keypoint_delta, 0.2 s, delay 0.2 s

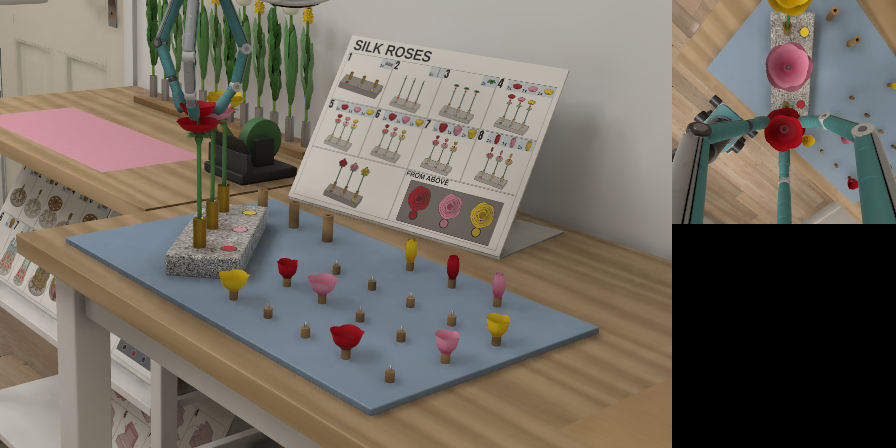R -166 286 1401, 0 100 0, 83 0 -56, 40, tips 0 -27 200, 23 13 199, -23 14 199. Base. Camera 515, 1 30 95, 100 -5 0

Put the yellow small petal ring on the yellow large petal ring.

R501508500503499498496499503t500500500i500501500m500500500 B500500500
